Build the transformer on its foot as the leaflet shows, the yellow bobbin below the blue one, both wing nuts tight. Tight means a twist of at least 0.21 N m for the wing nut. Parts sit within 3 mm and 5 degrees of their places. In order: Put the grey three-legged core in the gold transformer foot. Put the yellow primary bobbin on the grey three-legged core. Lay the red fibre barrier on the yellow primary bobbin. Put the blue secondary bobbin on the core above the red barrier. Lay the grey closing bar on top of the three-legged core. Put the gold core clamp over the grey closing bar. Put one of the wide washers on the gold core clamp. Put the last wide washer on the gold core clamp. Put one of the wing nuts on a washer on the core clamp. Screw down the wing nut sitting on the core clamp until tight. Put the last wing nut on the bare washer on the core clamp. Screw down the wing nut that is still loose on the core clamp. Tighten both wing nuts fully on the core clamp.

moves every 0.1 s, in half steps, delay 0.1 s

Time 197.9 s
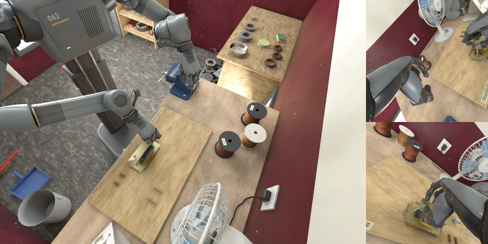C559 R471670334500600501575500434006t517530608i525562609m506544575r487540567e370600309 L509640384499600501448499585009t517472608i526435609m506457574r487460567e486629486

R500500502500618500500e588554545
R499498504500608502500t503503499
R499498504500586502500
R500500502500558502500
R500500502500528502500t503504498
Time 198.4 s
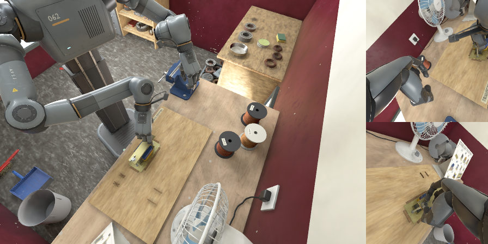C559 R470670335501600500491500400006t517530608i525561609m506544575r487540567e389614320 L509641384499600501448499585009t517472608i526435609m506457574r487460567e486630486

hold
hold
R500500500500502500500t504504498
hold
hold
R500496498502476500500e488482482
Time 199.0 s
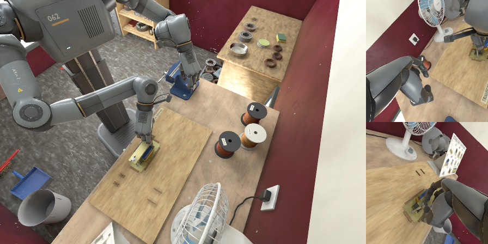C559 R470670335501600500484500401005t517531608i525562609m506544575r487540567e392616323 L509640384499600501448499585009t517472608i526435609m506457574r487460567e486630486

R499494496502448500500
R500490494500418500500
R501488494500396500500e428440449
R501488496500384500500i500501500e419434453
R500488498500380500500t498499501i500501501e415436462
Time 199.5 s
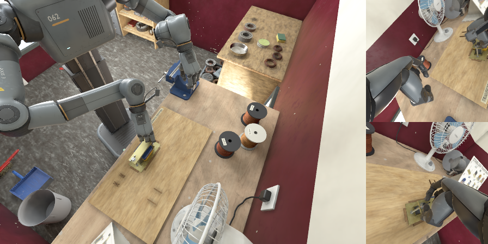C559 R470669334500600500539500408002t520534606i525560608m506544575r487540567e381607314 L509640384499600501448499585009t517472608i526435609m506457574r487460567e486630486

R502488500502382500500t497497502e426440473
R502490500502382500500e447432480
R502492500502396499500
R504496499502410499500t499499500
R504498499502420500500
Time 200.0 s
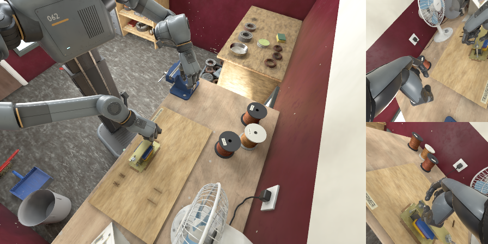C559 R471666334499600500599501489004t518532608i525561609m506544575r487540567e366589307 L509640384499600501448499585009t517472608i526435609m506457574r487460567e485630486

R504498499502432499500
R504496499500442498500
R504498501500448500500e532482506
R503498503500448500500e512530501
R501500504500436502500e504578501
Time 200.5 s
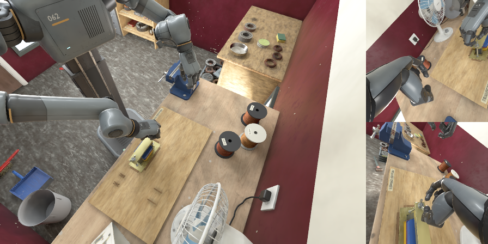C559 R472666333500600500587500549005t517531608i525561609m506544575r487540567e374575307 L509640384499600501448499585009t517472608i526435609m506457574r487460567e485629486

R500500500500420502500e525586508
R500502500501408502500
R503504505501396502500
R504508507500392502500
R502514507500408502500e588518543
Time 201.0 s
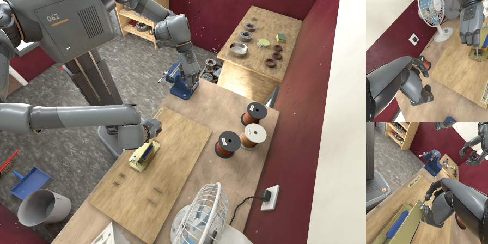C559 R472666334500600500529500596005t517531608i525561609m506544575r487540567e384593311 L509640384499600501448499585009t517472608i526435609m506457574r487460567e486630486

R499518504500436502500e565508535
R498520500498466501500
R497518497
hold
R500504500500500500500
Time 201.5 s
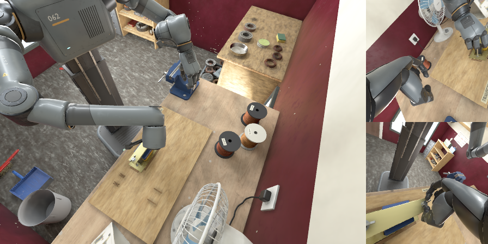C559 R473671335500600500479500598005t517531608i525561609m506544575r487540567e399596318 L509640384499600501448499585009t517472608i526435609m506457574r487460567e486630486

hold
Ri500501500
R500500500500504500500t500501500i500499500
R499500498500520500500t501504499i500496499m500500499r500500499
R499500498500540500500t501506498i500494497m500500497r500500497
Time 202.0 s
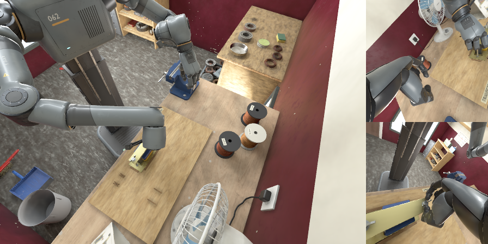C559 R473671335500600500479500598005t517531608i525561609m506544575r487540567e398597318 L509640384499600501448499585009t517472608i526435609m506457574r487460567e486630486

R499498496500564500500t501504498i500496498
R500498494498582500500t500502499m500500497r500500497e423484464
R500498494499590498500m500500497r500501498
R500498494500588498500t503503499i500496498r500501498e429470472
R501498494502572499500t503504499i499495498m500500497r500501498
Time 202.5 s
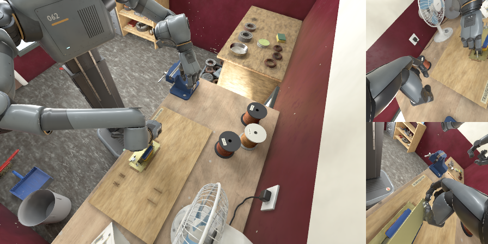C559 R472671334499600499539501592001t515534607i525560609m506544571r487541563e383594311 L509640384499600501448499585009t517472608i526435609m506457574r487460567e485629486

R501498496502550499500i500494497m500500497r500500497
R501498496500528498500m500500497r500500497
Rt504503499i499496498m500500497
Rt505502500i500497499m500501498r500501498
Rt505501500m500501500r500501500
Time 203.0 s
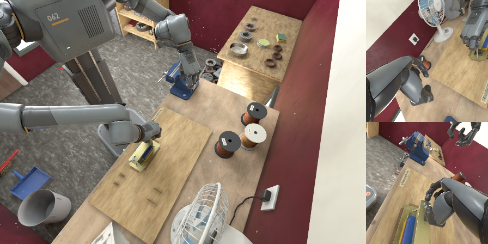C559 R472671334499600501571500570000t513535607i525559609m506544566r487541559e375590308 L509640384499600501448499585009t517472608i526435609m506457574r487460567e485629486

R503498495500506498500i500498499m500500502r500500502
R501500494498520500500t505501500m500499504r500499503
R502500492498538500500t505500500i500499499m500499504r500499503e487472495
R502500492498554500500m500500504r500499503e477476494
R500500492500562500500e462514496
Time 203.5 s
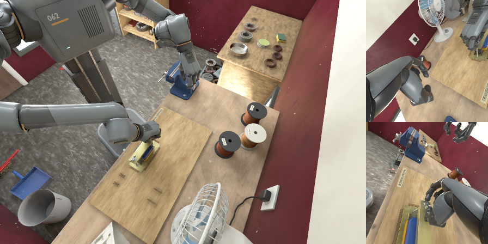C559 R471671335499600500580500560001t510534607i525559609m506544569r487541561e373587307 L509640385499600501448499585009t517472608i526435609m506457574r487460567e485630486

R501500490500562498500m500500502r500500502e452550500
R501498488501558496500m500500502r500500502e458556504
R502498484500544498500e472544505
R502498482499526498500i500502501e487520503
R501498482e489508501
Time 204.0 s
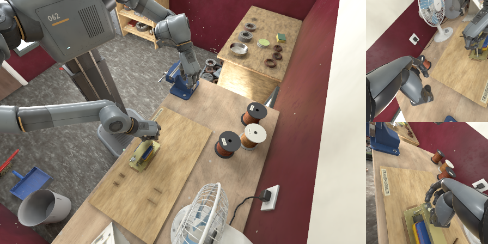C559 R471671336500600501598500522000t500535606i525556608m506544573r487541564e365595308 L509640385499600501448499585009t517472608i526435609m506457574r487460567e485630486

L499500496
Rm500500501r500500501
R497500487500498502500t517498502i500505501
R500500484500472502500t516491503i501512502m500500501
R503500480500454500500t513484503i502520502m500500501r500500501
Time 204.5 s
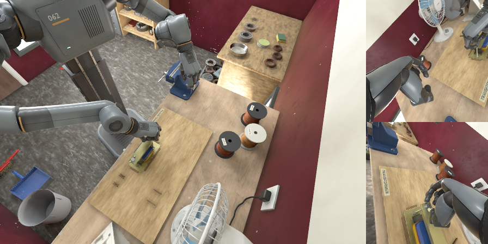C559 R472671335500600500597500524000t500535606i525556608m506544573r487541565e366594307 L509640384499600501448499585009t517472608i526435609m506457574r487460567e486629486

R504500483500446500500t512481503i502521502m500500501e535478501 L500500500
R507498487500442500500t511482503i502521502m500500501e532514506
R511498497500440500500t507491500i502515501e532538510
R507498504502440500500t504497499i501504500e534536513 L504502501
R502494507502448500500i500499500
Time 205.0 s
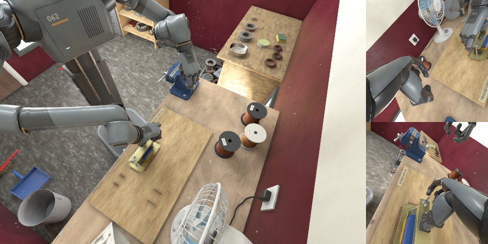C559 R472671332500600500575500566030t514515610i527579610m506544575r487541566e374593308 L509640384499600501448499586009t517472608i526435609m506457574r487460567e486629486

R501484504500468500500i500496500
R500472500
R496452493500502502500
R487434484500510502500 L499500498
R473434466500524500500
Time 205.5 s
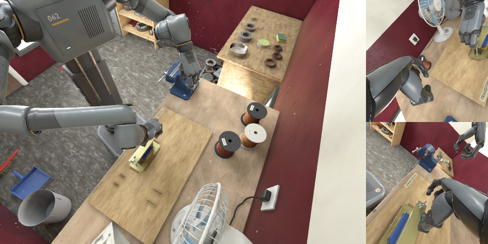C559 R473665333500600500552500586031t518514609i527579610m506544575r487541566e378593309 L509641385499600501448499585009t517472608i526435609m506457574r487460567e485629487

R458444446500538500500e425456485
R449462431502548500500e418456489 L498498500
R447476425502552500500e417462495
R444488422500554500500e419468502
R446492422500554500500
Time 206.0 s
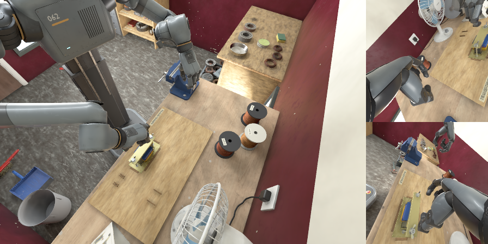C559 R462652318500600500579500562031t518514609i527579610m506544575r487541566e359582306 L509641384499600501448499585009t517472608i526435609m506457574r487460567e485630486

R446496422500554500500
R445496424500552500500
R445498424500552500500
R448498427500552500500
R454500437500544500500
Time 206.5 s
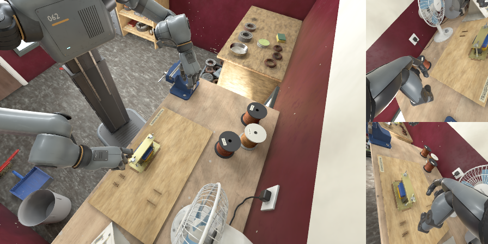C559 R447650296500600501599500515031t518514609i527579610m506544575r487541566e340576309 L509640384499600501448499585009t517472608i526435609m506457574r487460567e485630486

R463500449500534500500
R476500465500524500500
R485500480498516500500
R492500490498508500500
hold
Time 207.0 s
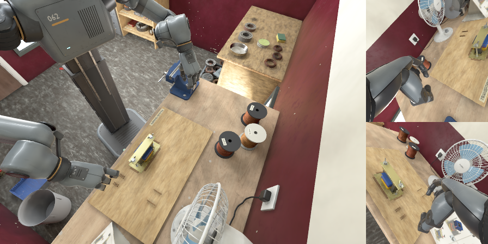C559 R438650284501600501599499486031t518514609i527579610m506544575r487541566e333573312 L509640384499600501448499585009t517472608i526435609m506457574r487460567e485630486

R500500500
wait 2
R506502508t500505499i500495499
R516508518500502500500t500511499i499489499e509500496
R530518537500504500500t500511499i499489499
R543524550500506500500t500510499i499489499
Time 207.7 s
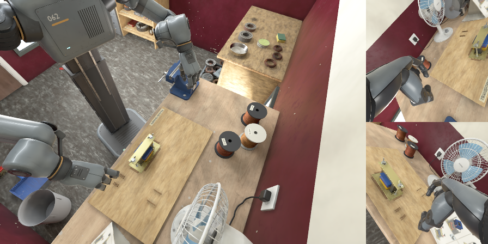C559 R439651286501600500599499484025t517518608i526575610m506544575r487541566e334573312 L509640384499600501448499585009t517472608i526435609m506457574r487460567e486630486

R554532565500506500500t500507500i500494500
R560538573500506500500i500495500
R554536565500506500500t500504500i500496500
R542534552500506500500t500498499i499494498m500500499
R524528529t500497500i500499500m500500501
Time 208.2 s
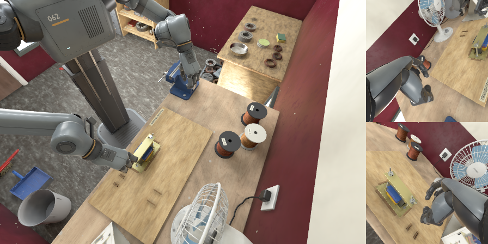C559 R453660302500600501598500479007t518530608i525563609m506544575r487541566e343583308 L509640384499600501448499585009t517472608i526435609m506457574r487460567e486630486

R509522513t500501500m500500501
R501512504t501506498i500495498m500500499r500500499
Rt500501500i500501500m500500499r500500501
R500500500t500502499i500498499r500499500
Rt499499501i500503501m500500501r500500501
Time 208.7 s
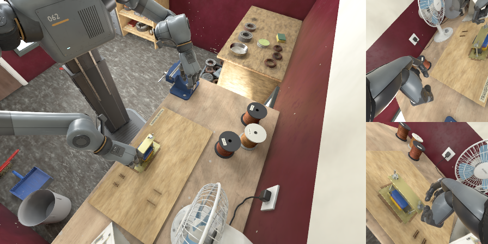C559 R456665306500600501597500477003t518532607i525558608m506544574r487541566e347588308 L509640384499600501448499585009t517472608i526435609m506457574r487460567e486630486

Ri500502501
hold
R500500500
R500506500
R500512500
R500520500
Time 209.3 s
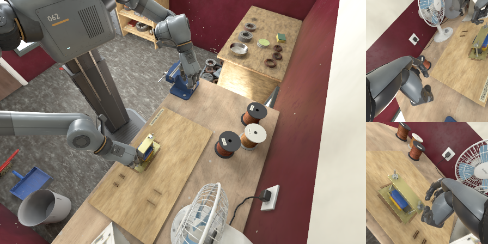C559 R456665306500600501597500477005t517531607i525561609m506544575r487541567e347589308 L509640384499600501448499585009t517472608i526435609m506457574r487460567e486630486

R500526500
R498526500
R498518500
R500510500
hold
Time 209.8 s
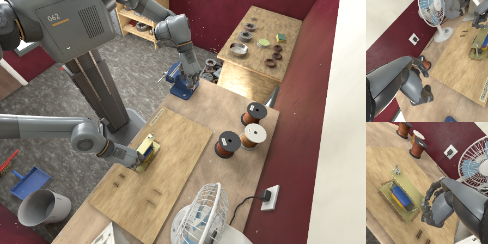C559 R456671306500600501597500478005t517531607i525561609m506544575r487541567e347592308 L509640384499600501448499585009t517472608i526435609m506457574r487460567e486630486

hold
hold
R500500500500484500500t500502499i500499499e505482497
R500500500500466500500t501507498i500494498m500500498r500500498
R502498499500454500500t500502499i500498499m500500499r500500499e525450492
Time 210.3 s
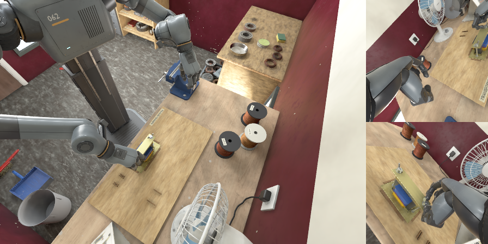C559 R456672306500600501599500486004t517532607i525561608m506544575r487541567e348591308 L509640384499600501448499585009t517472608i526435609m506457574r487460567e486629486

R502500499500448500500t501507498i500494498m500500498r500500498
R501500496500448500500t500511495i499490495m500500497r500500497
R502500499500444502500t499512495i499489494e530494497
R502502500500442502500m500500497r500500497e523536500
R501502502502442500500t496512495i499489494m500500497r500500497
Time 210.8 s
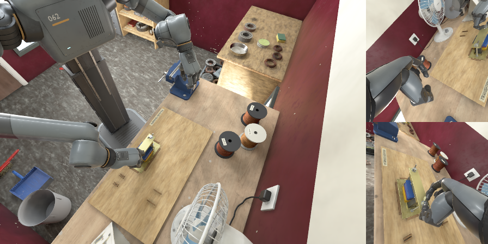C559 R457671306500600500594500533005t523531608i525561609m506544571r487541563e356582306 L509640385499600501448499585009t517472608i526435609m506457574r487460567e486630486

R499502504502448500500t493512495i499489494m500500497
R499502506500460500500t493512495m500500497r500500497
R497502505500478500500m500500497
Rt491514494i499488493m500500497r500501497
Ri499487493m500500497
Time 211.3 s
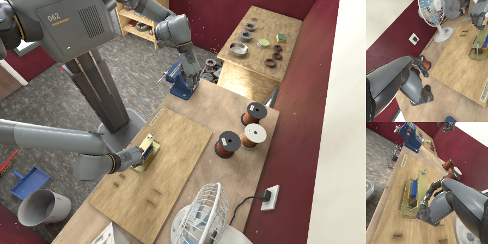C559 R458671306501600500580499560006t528531608i525562610m506544567r487541559e360589307 L510641384499600501448499585009t517472608i526435609m506457574r487460567e485629486

Rt491515493i499487492
R494502507501490502500i499486492m500501498r500501499
R496502507501482502500
R496502507500474502500
R494502507500470502500
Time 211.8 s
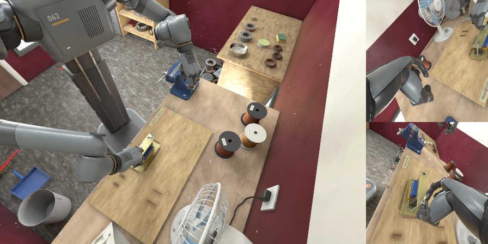C559 R458671306500600501576499565006t529531608i525562610m506545563r486542557e361590307 L510641384499600501448499585009t517472608i526435609m506457574r487460567e485629486

R494502507500474502500
hold
hold
R493502504502478500500
R494502507502460500500
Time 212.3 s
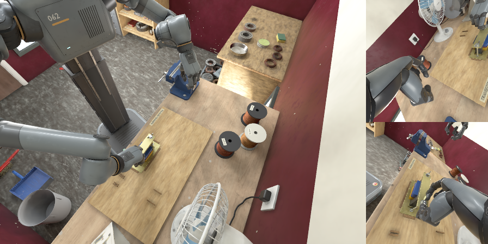C559 R458671306500600500567500574006t529531608i525562610m506545563r486542557e364592307 L510641384499600501448499585009t517472608i526435609m506457574r487460567e485629487

R494502507500440502500
R494502507500426502500
R495502505500420502500e578510518
R493502502498420501500
R493502502498420501500
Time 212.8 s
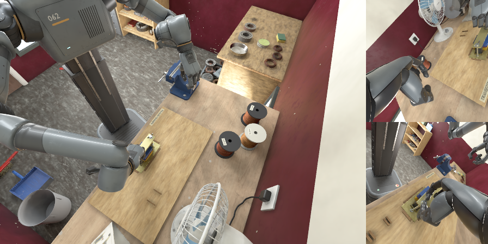C559 R459671307501600501515499599005t527532608i525561610m506545563r486542557e378596310 L510641384499600501448499585009t517472608i526435609m506457574r487460567e485629486

R494502500498420501500
R496500501500420502500t495512494i499488493
R498500500500424502500i499489494e559494529
R498500500498438500500t499510495i499490494
R498498500498454500500t500509496i499491495
